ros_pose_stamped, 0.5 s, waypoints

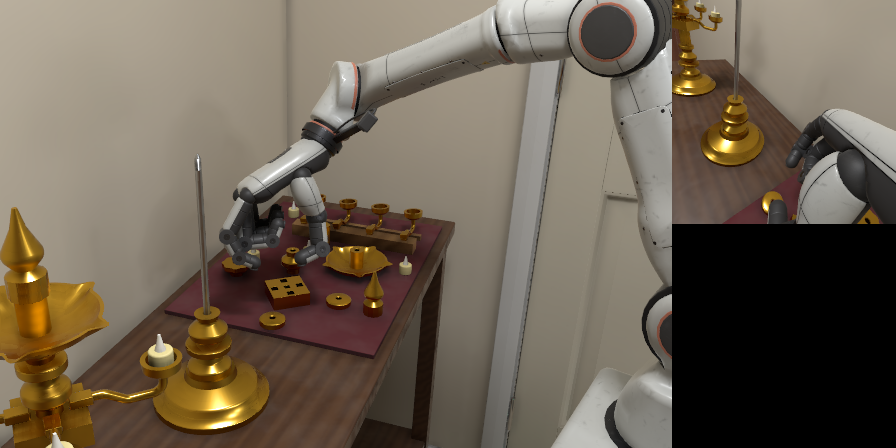R 604 139 840, -26 25 -93, 63 77 3, 30, tips 23 31 156, 23 102 157, 9 62 105, -14 57 93, -30 56 84. Base. Camera -1 868 1345, 52 -75 -42, -82 -58 2
pose: {position: {x: 0.6042, y: 0.1385, z: 0.8400}, orientation: {x: -0.328, y: -0.926, z: -0.076, w: 0.170}}
gripper: {position: 0.0295}
thumb: {thumb_x: 0.0229, thumb_y: 0.0312, thumb_z: 0.1558}
index: {index_x: 0.0231, index_y: 0.1022, index_z: 0.1571}
middle: {middle_x: 0.0091, middle_y: 0.0618, middle_z: 0.1052}
ring: {ring_x: -0.0140, ring_y: 0.0575, ring_z: 0.0933}
little: {little_x: -0.0303, little_y: 0.0559, little_z: 0.0840}
base: {forward: 0.0000, left: 0.0000, turn_left: 0.000}

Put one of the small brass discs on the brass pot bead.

pose: {position: {x: 0.6054, y: 0.1394, z: 0.7796}, orientation: {x: -0.277, y: -0.941, z: -0.058, w: 0.183}}
gripper: {position: 0.0294}
thumb: {thumb_x: 0.0232, thumb_y: 0.0308, thumb_z: 0.1558}
index: {index_x: 0.0227, index_y: 0.1024, index_z: 0.1568}
middle: {middle_x: 0.0091, middle_y: 0.0615, middle_z: 0.1047}
ring: {ring_x: -0.0140, ring_y: 0.0569, ring_z: 0.0940}
little: {little_x: -0.0299, little_y: 0.0551, little_z: 0.0847}
base: {forward: -0.0002, left: 0.0001, turn_left: 0.000}
